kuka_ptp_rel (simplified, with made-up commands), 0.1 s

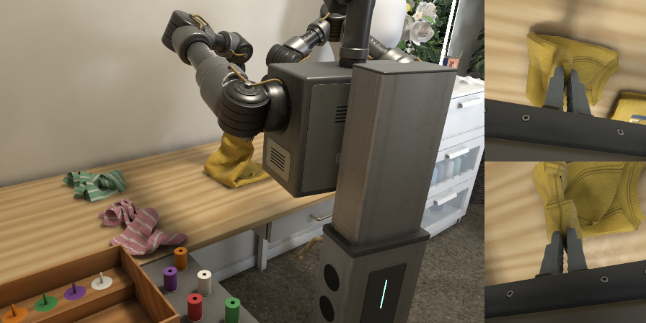R joints 117 -7 -109 115 -56 -9 19, 437 80 943, 32 25 -91, 26 -95 -17, 7. L joints 111 10 -112 88 -75 19 0, 561 109 942, 3 4 -100, 23 -97 -3, 6. Torso joints 670. Base. Camera -726 602 1392, 85 -37 -39, -38 -92 4

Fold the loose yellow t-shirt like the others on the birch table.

R: PTP_REL {A1 -0.13, A2 -0.02, A3 0.06, A4 -0.07, A5 0.24, A6 -0.28, A7 -0.41}
R: GRIP(4.2)
L: PTP_REL {A1 0.55, A2 0.33, A3 -0.89, A4 0.80, A5 0.95, A6 0.30, A7 0.91}
L: GRIP(6.8)
